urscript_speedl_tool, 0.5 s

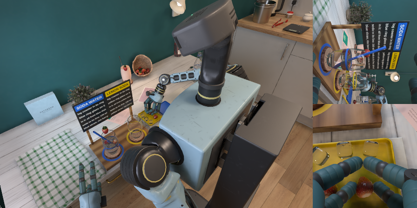R -76 785 839, -48 80 -35, -59 0 81, 0, tips 18 -10 128, 19 6 127, -19 18 130, -19 -17 130. L -271 657 353, -29 7 96, 3 -100 8, 112, tips 19 66 131, 19 -66 131, -19 -66 131, -19 66 131. Base. Camera 823, -3 65 76, 100 4 0

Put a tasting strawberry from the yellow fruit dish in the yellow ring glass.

speedl(in_tool([0.091, -0.025, -0.067, -0.03, 0.00, 0.04]), a=5) # right
rq_move(255) # right
set_thumb([0.000, 0.000, 0.000]) # right
set_index([0.000, 0.000, 0.000]) # right
set_middle([0.000, 0.000, 0.000]) # right
set_ring([0.000, 0.000, 0.000]) # right
speedl(in_tool([0.000, 0.000, 0.000, 0.00, 0.00, 0.00]), a=5) # left
rq_move(0) # left
set_thumb([0.000, 0.000, 0.000]) # left
set_index([0.000, 0.000, 0.000]) # left
set_middle([0.000, 0.000, 0.000]) # left
set_ring([0.000, 0.000, 0.000]) # left
set_base([0.000, 0.000, 0.000])
